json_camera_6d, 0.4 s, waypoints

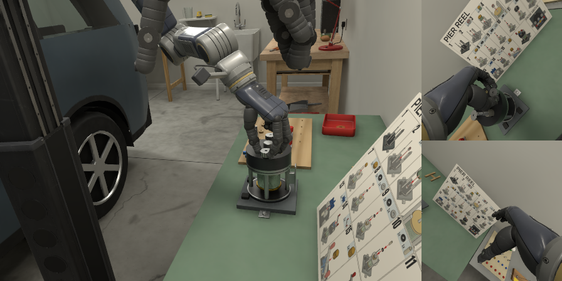R 5 -69 245, 8 90 42, 99 -4 -11, 96, tips 15 -12 123, 21 106 124, 4 106 125, -13 107 122, -28 104 102. L 114 19 644, 8 90 42, -82 -18 54, 16, tips 16 -30 124, 24 -61 125, 6 -63 125, -10 -41 58, -21 -40 53. Base. Camera 1288, -8 -91 -42
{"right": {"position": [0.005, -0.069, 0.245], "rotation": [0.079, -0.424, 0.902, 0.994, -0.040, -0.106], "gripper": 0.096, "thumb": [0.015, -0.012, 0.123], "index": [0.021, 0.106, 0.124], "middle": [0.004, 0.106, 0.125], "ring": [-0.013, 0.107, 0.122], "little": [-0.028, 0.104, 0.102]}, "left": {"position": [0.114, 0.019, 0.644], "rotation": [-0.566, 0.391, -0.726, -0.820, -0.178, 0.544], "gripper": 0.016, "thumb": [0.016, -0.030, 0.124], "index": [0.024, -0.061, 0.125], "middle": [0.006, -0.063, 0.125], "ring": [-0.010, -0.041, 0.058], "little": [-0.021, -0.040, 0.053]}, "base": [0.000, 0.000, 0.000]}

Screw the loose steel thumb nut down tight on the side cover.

{"right": {"position": [0.005, -0.068, 0.245], "rotation": [0.080, -0.423, 0.902, 0.994, -0.040, -0.106], "gripper": 0.096, "thumb": [0.015, -0.012, 0.123], "index": [0.021, 0.106, 0.124], "middle": [0.004, 0.106, 0.125], "ring": [-0.013, 0.107, 0.122], "little": [-0.028, 0.104, 0.102]}, "left": {"position": [0.115, 0.019, 0.645], "rotation": [-0.973, 0.161, -0.164, -0.216, -0.391, 0.895], "gripper": 0.002, "thumb": [0.016, -0.043, 0.120], "index": [0.023, -0.054, 0.123], "middle": [0.006, -0.057, 0.123], "ring": [-0.010, -0.042, 0.056], "little": [-0.021, -0.041, 0.052]}, "base": [0.000, 0.000, 0.000]}
